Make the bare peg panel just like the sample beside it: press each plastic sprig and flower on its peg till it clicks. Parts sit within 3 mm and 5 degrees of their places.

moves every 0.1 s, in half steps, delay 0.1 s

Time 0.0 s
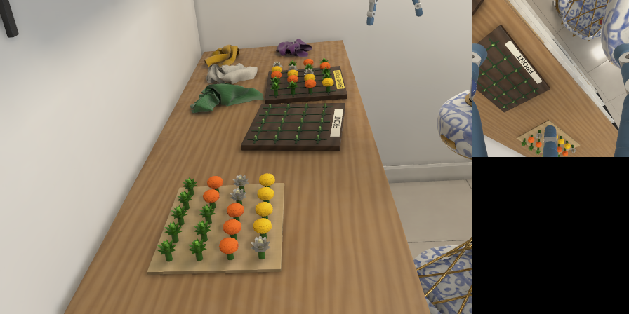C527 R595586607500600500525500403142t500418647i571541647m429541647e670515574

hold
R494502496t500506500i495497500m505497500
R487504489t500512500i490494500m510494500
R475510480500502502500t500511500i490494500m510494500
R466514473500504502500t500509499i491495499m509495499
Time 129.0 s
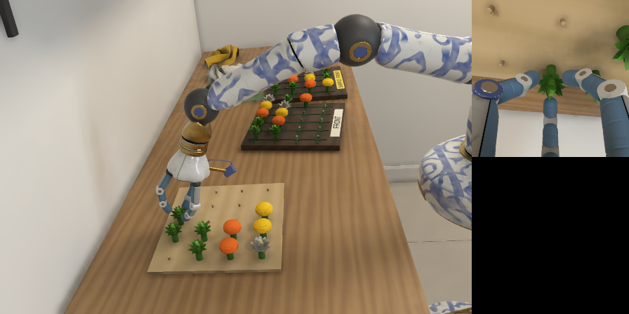C527 R454656494467594498458484411031t500477647i520512647m479512647e551569491

R500498500t500512494i484491491m515491492
R500488500t500512495i485491492m515492493
R500478500i486491493
R500466502
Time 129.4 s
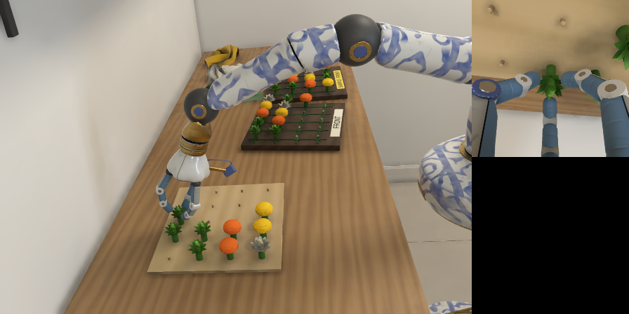C527 R454654494467594498458484411029t500478646i519512646m479511646e551568491

R504458506e510480495
R516450525
R531446546
R545456571
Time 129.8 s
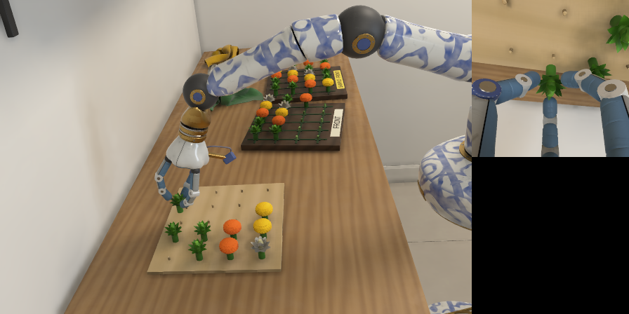C527 R456645497467594498458484411029t500478646i519512646m479511646e555560492

R554472586500502500500
R558484590
R559490593500502498500
R559492595
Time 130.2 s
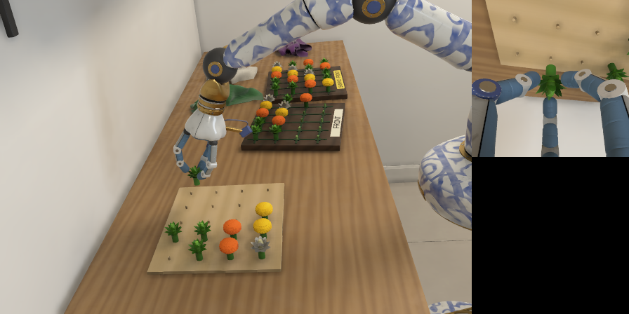C527 R469639517466594499457484411029t500478646i519512646m479511646e562548501

R559492595500502498500
R559492595
R559494595502502498500
R559496593
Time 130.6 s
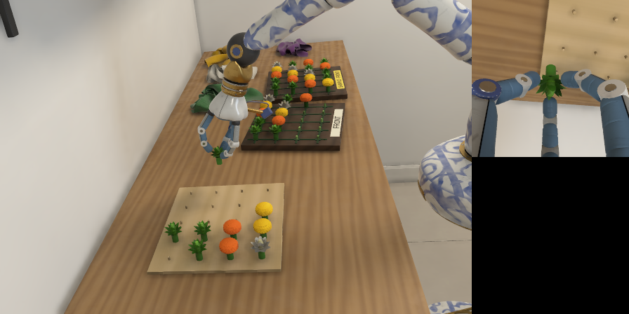C527 R480638535467594499457484411029t500478646i519512646m479511646e569541511

R559494593500504498500e527482538
R559494595e525486538
R559496595500502500500
R559498595500502500500i487490493m515493493
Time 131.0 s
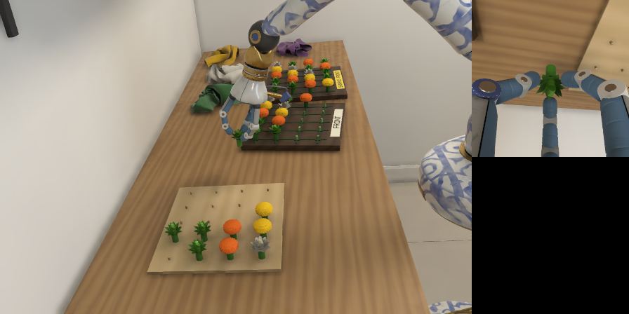C527 R494637557467594500455484412029t500478646i519512646m479511646e575537520

R559498595500504498500
R559498593
R559498595
R559500595502502500500
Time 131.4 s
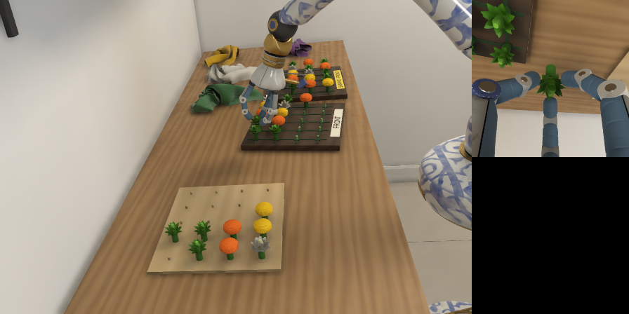C527 R505637574467595501453484413029t500478646i519511646m480512646e581537530

R559502595502504500500
R559502593
R559502595500502500500e517516545
R559502595500502500500e515520545
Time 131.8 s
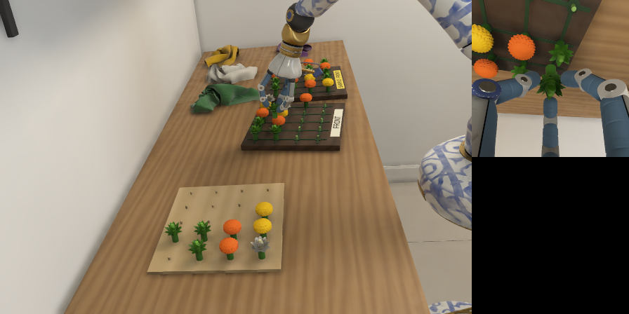C527 R518637594467594502452485414029t500478646i519511646m480512646e585539540

R559504593
R559504593
R557508592502502500500
R552520582
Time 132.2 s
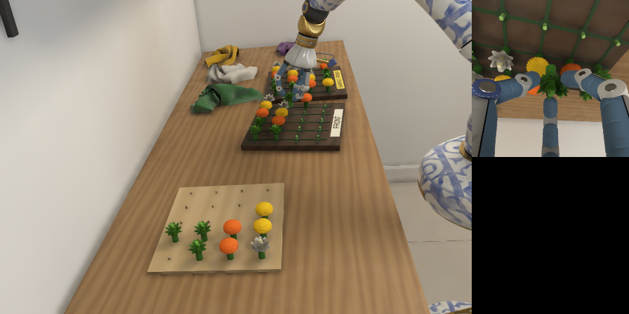C527 R530638614467594502451484414029t500478646i520511646m480512646e589545551

R543532565
R525534540
R511530519
R504518506
